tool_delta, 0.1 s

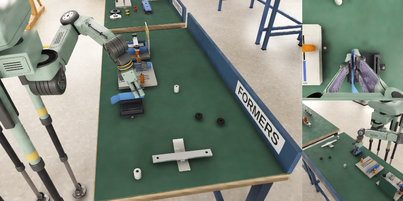R -80 636 850, 28 96 4, 13 0 -99, 3. Base. Camera 687, -2 63 78, 100 4 0

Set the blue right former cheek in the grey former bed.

R501500495500500500497 B500500500
